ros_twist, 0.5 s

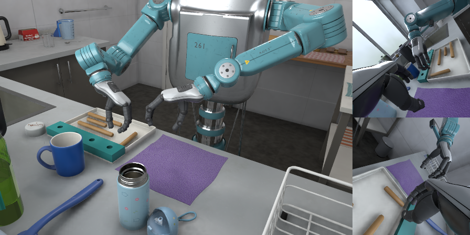R 562 -158 69, 20 -2 -98, 9 100 0, 27, tips 15 26 124, 21 67 126, 4 68 125. L 558 -3 115, 17 -29 -94, -51 79 -34, 60, tips 15 -9 125, 21 -85 125, 4 -84 125. Base. Camera 1188 282 479, -83 -33 -45, -38 92 4

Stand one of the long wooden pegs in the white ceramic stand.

right_twist: {linear: {x: -0.020, y: -0.057, z: 0.005}, angular: {x: 0.09, y: 0.07, z: -1.10}}
right_gripper: {position: 0.027}
right_thumb: {thumb_x: 0.000, thumb_y: 0.000, thumb_z: 0.000}
right_index: {index_x: 0.000, index_y: 0.000, index_z: 0.000}
right_middle: {middle_x: 0.000, middle_y: 0.000, middle_z: 0.000}
left_twist: {linear: {x: 0.000, y: 0.000, z: 0.000}, angular: {x: 0.00, y: 0.00, z: 0.00}}
left_gripper: {position: 0.060}
left_thumb: {thumb_x: 0.000, thumb_y: 0.000, thumb_z: 0.000}
left_index: {index_x: 0.000, index_y: 0.000, index_z: 0.000}
left_middle: {middle_x: 0.000, middle_y: 0.000, middle_z: 0.000}
cmd_vel: {linear: {x: 0.000, y: 0.000}, angular: {z: 0.000}}
